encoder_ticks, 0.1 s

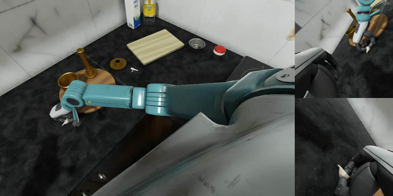R joints 46 -1 -56 61 -143 50 172, 515 77 -2, 2 2 -100, 60 80 3, 0, tips 17 38 106, 19 50 107, 7 43 70. L joints 45 80 -71 133 25 -37 53, 395 257 121, 16 -7 -98, -88 43 -18, 18, tips 17 -24 106, 17 -70 108, 6 -44 74. Torso joints 362. Base. Head -37 57. Camera 106 -42 584, 43 -32 -84, -60 -80 0
2569,2035,1415,2742,416,2615,4008,0,17,38,106,19,50,107,7,43,70,2556,2959,1239,3562,2330,1631,2646,18,17,-24,106,17,-70,108,6,-44,74,362,0,0,2048,1628,2700

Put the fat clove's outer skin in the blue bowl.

2575,2038,1418,2758,415,2631,4015,0,18,39,105,20,48,107,7,43,68,2556,2959,1239,3562,2330,1631,2646,18,17,-24,107,17,-69,107,6,-44,73,362,0,0,2048,1628,2700
